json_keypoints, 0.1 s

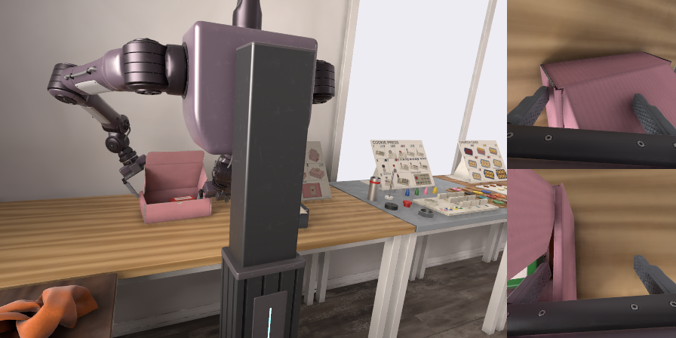R 467 -39 839, 64 4 -77, 6 -100 -1, 110. L 537 202 897, -11 -53 -84, 4 -85 53, 110. Base. Camera -650 269 1261, 89 -39 -23, -38 -92 6
{"right": {"points": [390.5, -44.3, 930.8, 463.5, 25.4, 839.0, 471.1, -104.0, 838.3]}, "left": {"points": [550.5, 265.6, 997.5, 539.7, 146.8, 931.2, 534.0, 256.6, 862.3]}, "base": [0.0, 0.0, 0.000]}

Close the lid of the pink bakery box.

{"right": {"points": [380.9, -47.5, 946.6, 453.7, 21.9, 854.5, 461.5, -107.5, 854.4]}, "left": {"points": [550.4, 265.5, 997.2, 539.4, 146.9, 930.7, 534.0, 256.8, 862.0]}, "base": [0.0, 0.1, 0.000]}
